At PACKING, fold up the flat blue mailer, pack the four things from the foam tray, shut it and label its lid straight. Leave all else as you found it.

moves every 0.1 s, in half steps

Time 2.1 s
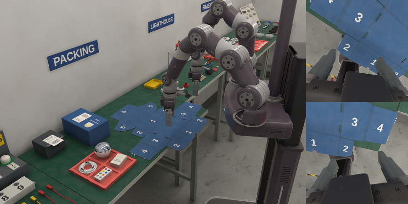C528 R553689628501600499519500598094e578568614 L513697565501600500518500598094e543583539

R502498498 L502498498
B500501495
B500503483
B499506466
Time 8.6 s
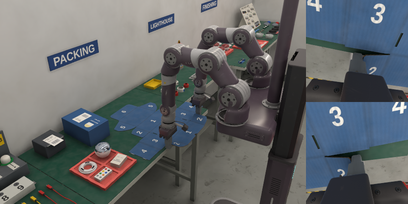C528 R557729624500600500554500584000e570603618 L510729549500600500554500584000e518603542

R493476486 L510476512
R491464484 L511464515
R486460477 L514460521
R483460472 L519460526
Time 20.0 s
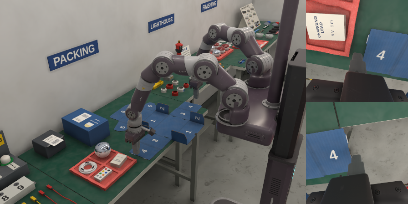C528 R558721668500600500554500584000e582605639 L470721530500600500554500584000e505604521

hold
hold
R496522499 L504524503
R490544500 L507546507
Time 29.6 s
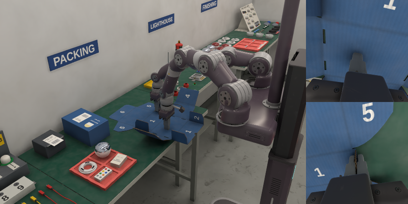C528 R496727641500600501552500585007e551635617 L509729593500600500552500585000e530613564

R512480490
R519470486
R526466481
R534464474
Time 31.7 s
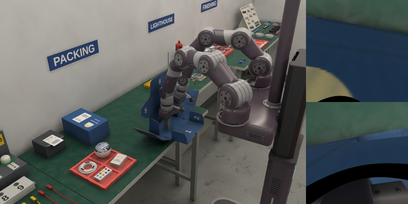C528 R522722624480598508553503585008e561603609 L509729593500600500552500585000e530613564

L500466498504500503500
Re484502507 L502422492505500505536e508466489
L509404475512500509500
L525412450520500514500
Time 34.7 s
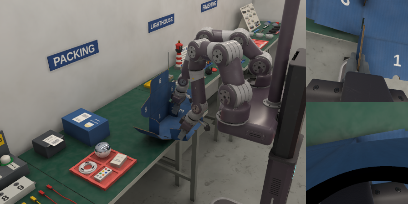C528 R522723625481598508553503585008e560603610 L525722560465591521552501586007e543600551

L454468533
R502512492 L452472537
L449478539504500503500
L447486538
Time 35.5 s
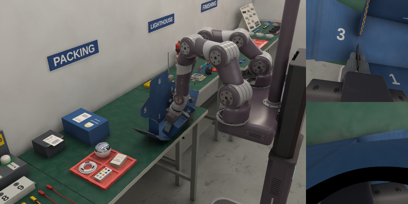C528 R522723624481598509553503585008e560603610 L509717571474595519553497585008e534595548

R503512495498498500500 L483508511486500470500
L488506510484500476500
L492506509485502483500
L492506509488502489500
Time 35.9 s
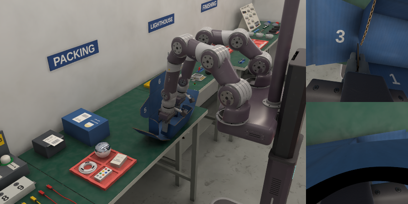C528 R522723625480598508552503585008e560603611 L506718572493599508552497585007e526595551

L495506505490500490500
L495508503487500485500
L496510501482500478500
L498516500481500474500
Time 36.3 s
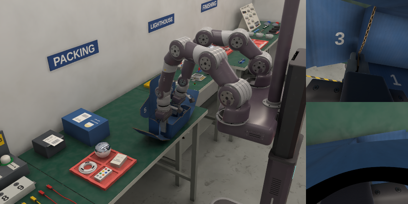C528 R522723625480598508552503585008e559603611 L505719573505600497552500585007e524600553

L500524500483500472500
R502508492496500497500 L502530498488500479500
R501502494495500493500 L502534500494500491500
R499496496494500491500 L500532500
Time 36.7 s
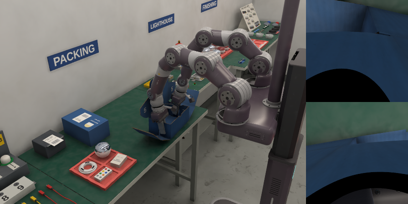C528 R522723625483598507553503585008e559603611 L505723574519597489552499585007e519608555

R496492497494500491500 L502528498
R496492497493500493500 L505526497
L505524497
L505524495
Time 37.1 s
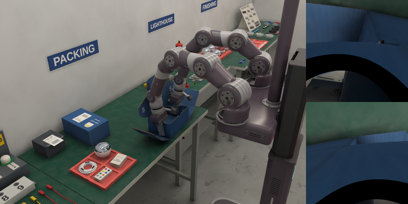C528 R522722625489599504553502585008e559603611 L504726574519598489552499585007e519611556

hold
L507520495
hold
hold
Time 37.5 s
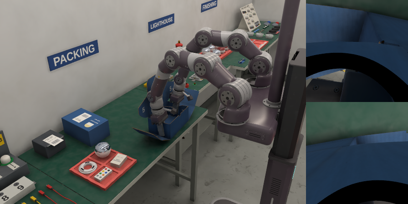C528 R522722625488599505553502585008e559604611 L504726575517598490552499585007e519611556

R498492498498500500515
R498482498
R498448500
R500414502
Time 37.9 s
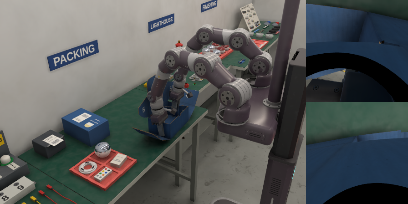C528 R521715624488599504553503585023e560600611 L504726575517598490552500585007e519611556

R499394504
R506396509
R526418530496498501500
R549440551489498502500
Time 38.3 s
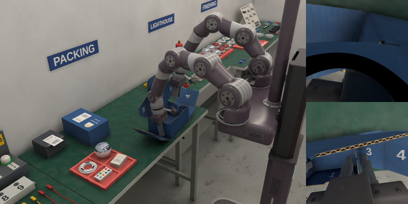C528 R525696629487599502552505585023e569585610 L504726575517598490552500585007e519611556

R566464565485500503500
R573476572485500503500
R576484575485500503500
R574488575487500503500
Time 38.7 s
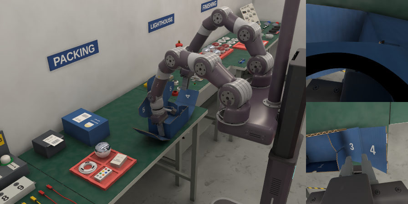C528 R539691643484598491552517584023e580580620 L504726575517598490552500585007e519611556

R570500576487500503500
R567512579485500503500
R563526580485500503500
R556532575487500503500
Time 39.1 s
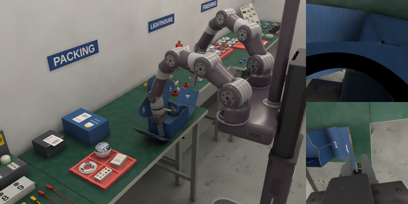C528 R552694660481596480551527581023e589585633 L504727575517598490552500585007e519611556

R535522546
R513508515
hold
hold
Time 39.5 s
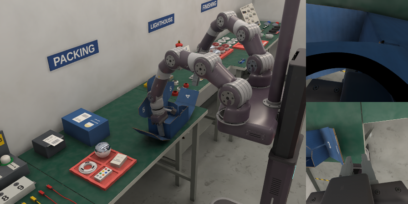C528 R555696664480596478551529581023e591589639 L504727575517598490552500585007e519611556

R500500500500500500500
R500500500
R494522499
R485562495500498500500
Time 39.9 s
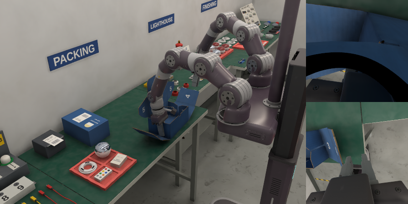C528 R554700664480595478551529581023e591590639 L504727575517598490552500585007e519611556

R482586488
R483584484
R478552469
R466514446
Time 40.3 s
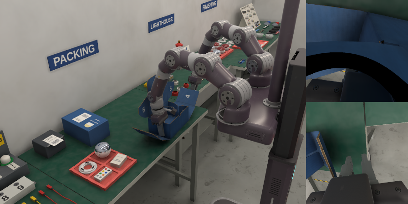C528 R550714659480595477550530581023e585601642 L504727575517598490552500585007e519610556

R458484434
R457468432498500498500
R458462436497498495512
R460462439
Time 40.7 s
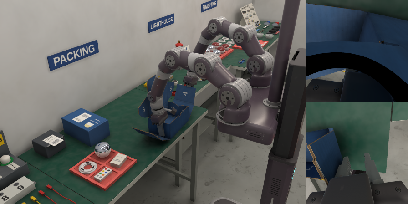C528 R543708647482596477551529581035e579595633 L504727575517598490552500585007e519611556

R461464441496498497515
R461466441496498497500
R458472436496498497516
R453478429
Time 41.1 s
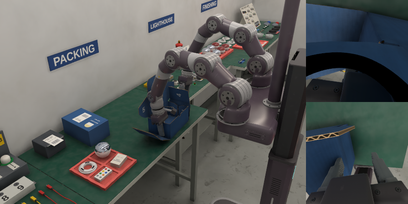C528 R533701632485596476550529582066e575590624 L504727575517598490552500585007e519611556

R453490429
R458506436
R463522443500500502510
R464530446
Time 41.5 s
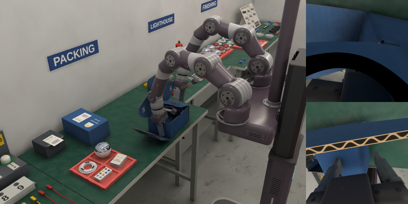C528 R526703621485596475550529582075e569590616 L504727575517598490552500585007e519611556

R474524458
R488512479
hold
hold
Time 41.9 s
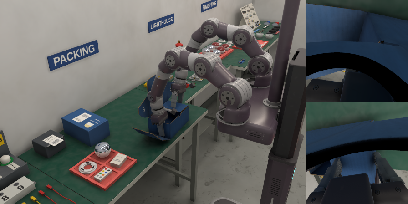C528 R523706615485596476550529582075e566592614 L504727575517598490552500585007e519611556

R498518498512500490500
R498536498524500482500
R498546498531500480500
R500550502528500483496
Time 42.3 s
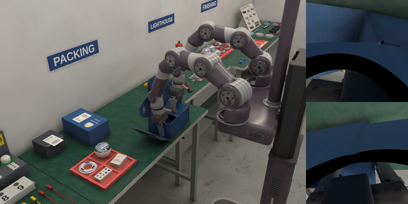C528 R523712615496600492552509585075e561595609 L504727575517598490552500585007e519611556

R503552507521500488500
R504556509511500494487
R509548514505500497500
R510538512502500498490
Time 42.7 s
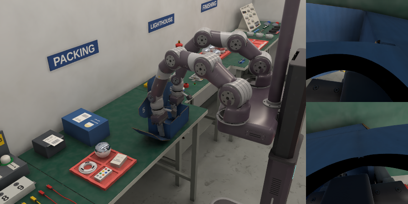C528 R524721617500600500553500585059e556603608 L504727574517598490553500585007e519611556

R511520517500500500480
R509508514500498500477
R508500512
R505496507500500500490
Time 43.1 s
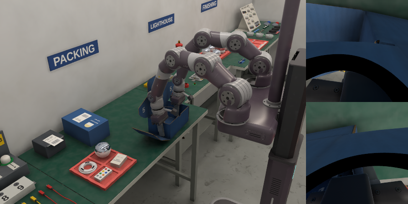C528 R526723620500600500552500585027e557604610 L504727575517598490553500585007e519611556

R505496507500500500490
R500496500500500500491
R500498500
hold
R498496498
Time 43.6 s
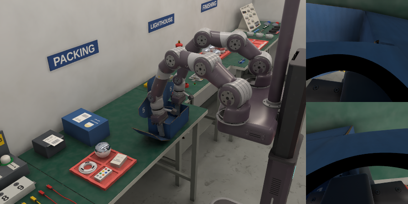C528 R527723622500600500553500585013e557604611 L504727574517598490553500585007e519611556

hold
R498496498500498500505
hold
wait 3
R500504500500500500508
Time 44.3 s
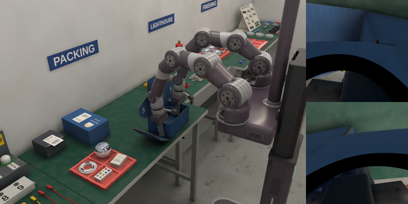C528 R527723622500600500553500585013e557604611 L504727574517598490553500585007e519610556

R500512500
R500516500
R502522500
R502524500500498500508
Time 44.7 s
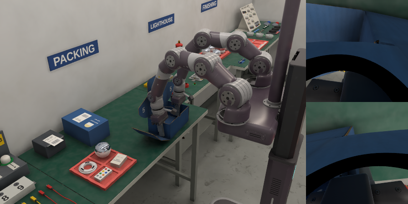C528 R527725622500600501553500585014e557605611 L504727574517598490553500585007e519611556

R502522500
R502518502
R502520502
R502520502
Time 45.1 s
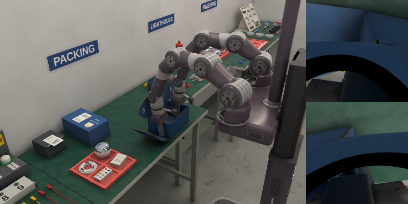C528 R527726622500600501553500585014e556607611 L504727574516598490553500585007e519611556

L509516496495498493496
hold
hold
L509516496495496493508
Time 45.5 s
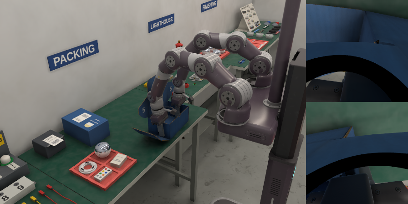C528 R527726622500600501553500585014e556607611 L503727574517598490554499584006e519611556

hold
hold
R504524503 L509516496495496495509
R504526503
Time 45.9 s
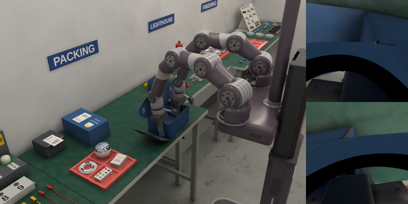C528 R527726622500600501553500585014e556607611 L504727574516598490553500585008e519611556

R504526503498498500509 L507516497495498493500
hold
hold
hold
hold
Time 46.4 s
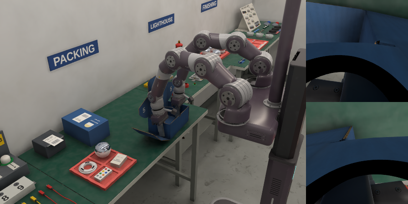C528 R527727622500600500553500585014e556608612 L504727574517598490553500585007e519611556

R502520502500498500504 L507508497495498493514
R502516502 L505494497
L500456498
L493412503
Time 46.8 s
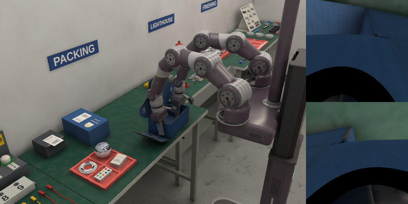C528 R527727622500600500553500585014e557607611 L504721574519598489552500585021e519608555

L491388504
L488388500500500500500
L475398483506500501500
L461418461514498501500
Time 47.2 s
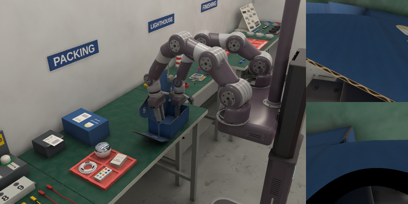C528 R527727622501600500553500585014e556607611 L500699572518598493552497585021e523592549

L448446436518498502500
L441470420520500502500
L439482412522500502500
L437486411522498504500
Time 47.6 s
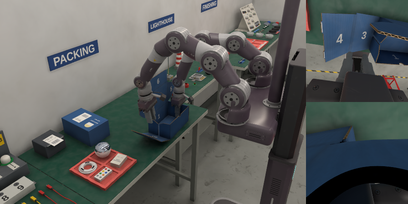C528 R527727622501600500553500585014e556607612 L488692555516598509551484584021e519583533

L441496410520498504500
L445512409520498504500
L449526410522500504500
L454532417519500506500
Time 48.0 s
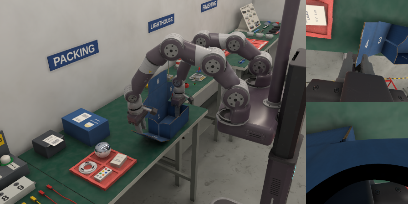C528 R527727622501600500553500585014e556607612 L476695536513596525551472581021e512585517

L472524449511498504500
L490510482
hold
hold
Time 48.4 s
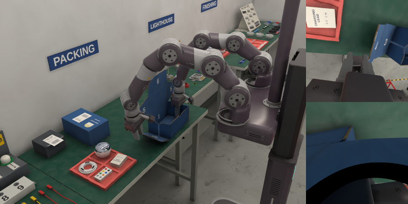C528 R527727622501600500553500585014e556607612 L474697532511595528551470581021e510588511

hold
hold
L501500504
L501500506
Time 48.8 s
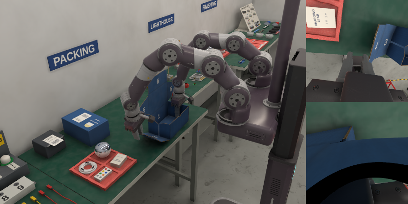C528 R527727622501600500553500585013e556607612 L474697532511595528551471581021e510588511

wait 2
L502498502
hold
L501512504
L501538506
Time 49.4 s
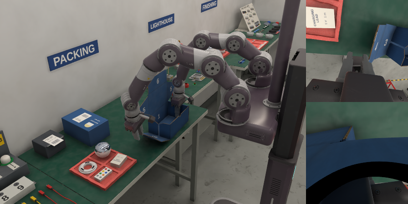C528 R527727622501600500553500585014e556607612 L474699532511595528551471581021e509589511

L502558509
L502564509500498500500
L503560513
L509552518
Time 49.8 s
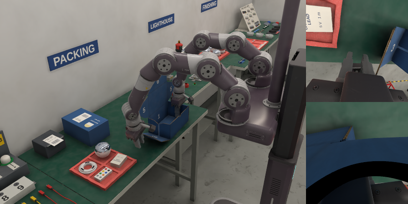C528 R527727622501600500553500585013e556607612 L474711534511595528550470581021e505598513

L521532537
L540504563
L549480580500500500500
L547466577498502498500
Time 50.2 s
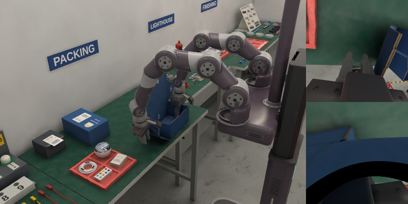C528 R527727622501600500553500585014e556607612 L482712547511596527550471582021e507598521

L543460570499502496512
L538460563499502496500
L536462561499502496516
L538466563497502495500
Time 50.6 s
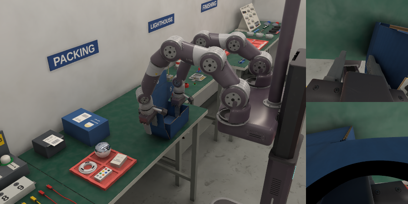C528 R527727622501600500553500585014e556608612 L490704559514596526550471581049e514591529

L540476572499500496515
L544480574
L544490574
L541506568
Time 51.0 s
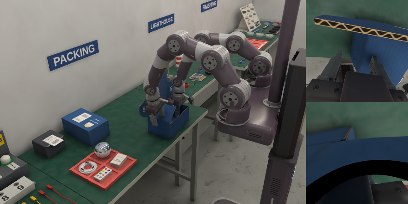C528 R527727622500600499553501585014e557607612 L498701572515596525550471582064e520588538

L536520561500500500511
L532530554
L526526542
L514514523
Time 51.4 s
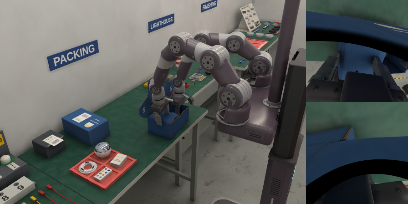C528 R527727622501600500553500585014e556607611 L504706583515596524550472582077e523592546

hold
hold
L505520507489500506500
L504538509477500514500
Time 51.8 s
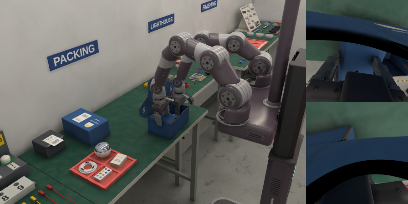C528 R527727622501600500553500585014e556607612 L505708583511598517551479583076e524592548

L504548509472500517500
L501554506476500516495
L498558502485500511500
L496562499494500507485
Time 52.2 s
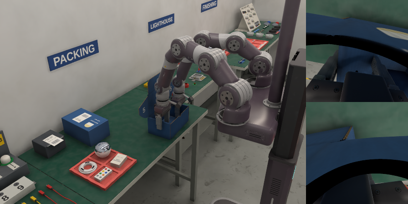C528 R527727622501600500553500585014e556607612 L504717581501600500552500585064e526598557

L495554493498500502500
R500500502500500500500 L501500506500500500503
hold
hold
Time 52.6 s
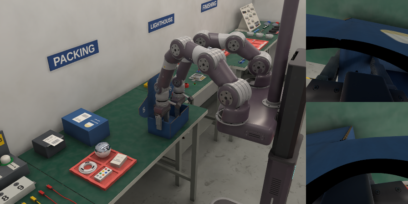C528 R527727622501600500553500585014e557607612 L503717582501600500552500585066e526599557

L502498498
hold
R502502498 L501504496
R502504498 L500520490500500502500
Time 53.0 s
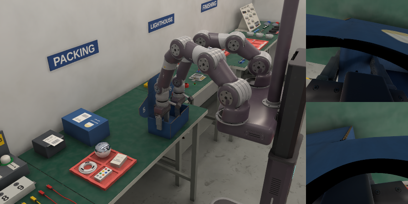C528 R527727622501600500553500585014e557607612 L504717582501600500552499585065e526599557

R502508498 L499534484500502502493
R502510498 L494536478
R502512500 L490526480500500502480
L490516482
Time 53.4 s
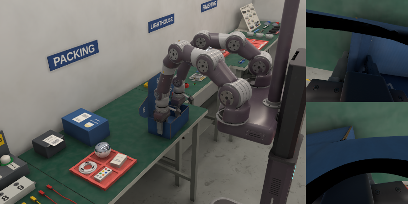C528 R527727622501600500553500585014e556607612 L502724578500600500553500585039e523603556

L493504486500500500487
L493496486
R502514500 L493496484
L494496489498500502482
